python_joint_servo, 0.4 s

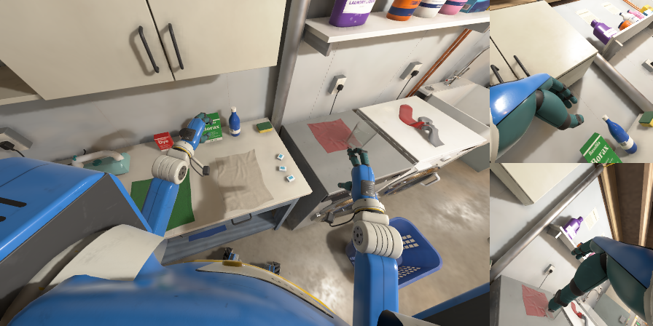R joints -23 9 -5 137 4 -25 4, 490 -216 1215, 79 4 -62, 62 3 79, 96, tips 15 -12 123, 21 106 124, 4 106 125. L joints -15 12 3 134 9 -30 6, 525 274 1235, 79 0 -62, -62 -1 -79, 26, tips 15 -26 125, 21 -67 126, 4 -67 125. Torso joints 874. Base. Head 15 54. Camera 123 24 1654, 56 15 -81, 27 -96 0
right.servo_j([-0.397, 0.153, -0.089, 2.386, 0.065, -0.435, 0.074])
right.gripper.move(0.096)
right.move_thumb(0.015, -0.012, 0.123)
right.move_index(0.021, 0.106, 0.124)
right.move_middle(0.004, 0.106, 0.125)
left.servo_j([-0.259, 0.207, 0.054, 2.334, 0.150, -0.527, 0.096])
left.gripper.move(0.026)
left.move_thumb(0.015, -0.026, 0.125)
left.move_index(0.021, -0.067, 0.126)
left.move_middle(0.004, -0.067, 0.125)
torso.move(0.874)
base.move(0.000, 0.000, 0.000)
head.move(0.269, 0.950)

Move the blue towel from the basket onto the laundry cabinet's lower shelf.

right.servo_j([-0.399, 0.152, -0.090, 2.387, 0.063, -0.433, 0.074])
left.servo_j([-0.261, 0.208, 0.054, 2.337, 0.151, -0.527, 0.096])
left.gripper.move(0.027)
left.move_middle(0.004, -0.068, 0.125)
base.move(0.023, -0.047, -0.254)
